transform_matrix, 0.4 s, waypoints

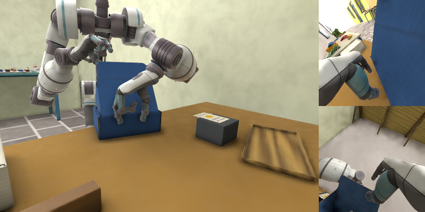R 557 -44 286, 75 49 -44, 39 21 90, 27, tips 21 25 153, 22 90 154, 9 55 93. L 734 9 82, 0 -1 -100, -2 100 -1, 39, tips 21 -17 153, 21 -98 155, 9 -54 93. Base. Camera 1323 -150 276, -89 40 -24, 40 92 4
right matrix: -0.531 0.393 0.751 0.557 0.847 0.209 0.490 -0.044 0.036 0.896 -0.443 0.286; gripper: 0.027; thumb: 0.021 0.025 0.153; index: 0.022 0.090 0.154; middle: 0.009 0.055 0.093
left matrix: -1.000 -0.019 -0.001 0.734 -0.019 1.000 -0.006 0.009 0.002 -0.006 -1.000 0.082; gripper: 0.039; thumb: 0.021 -0.017 0.153; index: 0.021 -0.098 0.155; middle: 0.009 -0.054 0.093
base: 0.000 0.000 0.000

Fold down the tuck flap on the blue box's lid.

right matrix: -0.474 0.458 0.752 0.570 0.853 0.028 0.521 -0.014 0.218 0.889 -0.404 0.302; index: 0.022 0.091 0.154
left matrix: -1.000 -0.027 -0.001 0.718 -0.027 1.000 -0.006 -0.005 0.001 -0.006 -1.000 0.078; gripper: 0.038; middle: 0.009 -0.054 0.092
base: -0.001 0.000 0.000
